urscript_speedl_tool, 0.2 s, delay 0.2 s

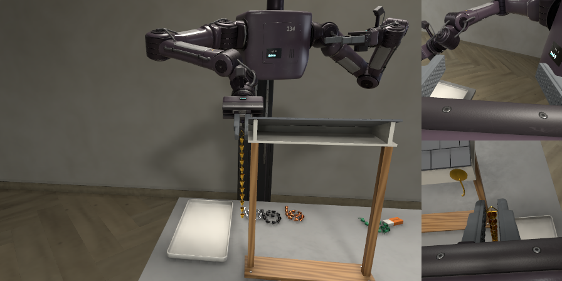R 78 201 729, -10 57 -82, -99 0 13, 14. L 445 -40 1089, -99 7 -11, -11 -4 99, 110. Base. Camera 1295, 0 29 96, 100 1 0

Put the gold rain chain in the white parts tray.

speedl(in_tool([0.021, 0.145, 0.094, 0.00, 0.00, 0.00]), a=5) # right
rq_move(234) # right
speedl(in_tool([0.000, 0.000, 0.000, 0.00, 0.00, 0.00]), a=5) # left
rq_move(0) # left
set_base([0.000, 0.000, 0.00])
